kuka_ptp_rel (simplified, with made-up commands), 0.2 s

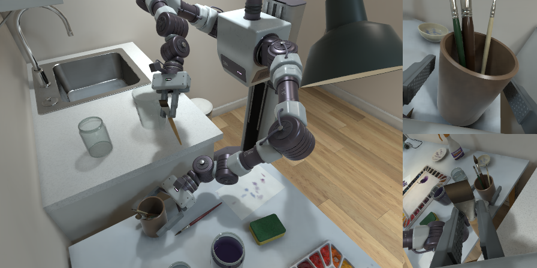R joints 118 0 -103 97 -35 -15 -31, 547 243 1080, 48 67 -56, 73 -67 -17, 19. L joints 76 55 -122 95 33 -49 -89, 692 377 841, 95 17 -26, 18 -98 1, 104. Torso joints 641. Camera 745 780 1522, -37 -64 -67, -86 51 -1

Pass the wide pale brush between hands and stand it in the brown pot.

R: PTP_REL {A1 0.00, A2 -0.03, A3 0.00, A4 -0.05, A5 -0.01, A6 0.03, A7 0.00}
R: GRIP(0.0)
L: PTP_REL {A1 -0.13, A2 -0.33, A3 -0.07, A4 -0.56, A5 0.22, A6 0.08, A7 -0.15}
